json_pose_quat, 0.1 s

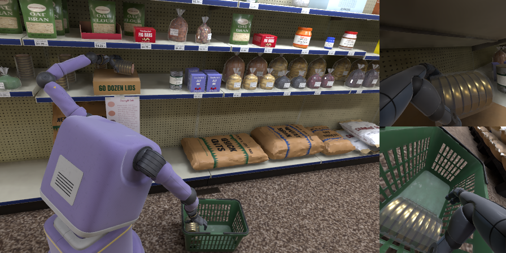R 558 -308 190, -9 23 -97, 54 -81 -24, 83, tips 17 -27 94, 26 108 96, 7 108 96. L 586 462 1087, 64 -32 -70, -73 -53 -43, 83, tips 16 11 104, 26 -89 107, 7 -89 107. Camera -426 -884 1539, 72 51 -47, 62 -78 9
{"right": {"position": [0.558, -0.308, 0.190], "rotation": [0.124, -0.950, -0.287, 0.008], "gripper": 0.083, "thumb": [0.017, -0.027, 0.094], "index": [0.026, 0.108, 0.096], "middle": [0.007, 0.108, 0.096]}, "left": {"position": [0.586, 0.462, 1.087], "rotation": [0.037, -0.784, 0.485, -0.386], "gripper": 0.083, "thumb": [0.016, 0.011, 0.104], "index": [0.026, -0.089, 0.107], "middle": [0.007, -0.089, 0.107]}}

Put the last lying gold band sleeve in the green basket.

{"right": {"position": [0.561, -0.302, 0.226], "rotation": [0.132, -0.948, -0.290, 0.011]}, "left": {"position": [0.573, 0.432, 1.095], "rotation": [0.048, -0.747, 0.522, -0.410], "gripper": 0.069, "thumb": [0.012, -0.019, 0.105], "index": [0.026, -0.058, 0.105], "middle": [0.008, -0.070, 0.108]}}
